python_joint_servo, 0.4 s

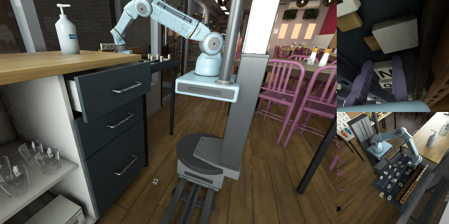R joints -26 59 -42 77 12 65 55, 678 9 815, 0 -20 -98, 100 3 0, 31. Torso joints 453. Base. Camera -127 988 982, 37 -83 -42, -91 -42 3
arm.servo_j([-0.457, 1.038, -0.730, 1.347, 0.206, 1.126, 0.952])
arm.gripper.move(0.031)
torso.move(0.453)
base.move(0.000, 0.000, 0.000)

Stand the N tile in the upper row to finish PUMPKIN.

arm.servo_j([-0.457, 1.012, -0.738, 1.352, 0.204, 1.138, 0.956])
arm.gripper.move(0.021)
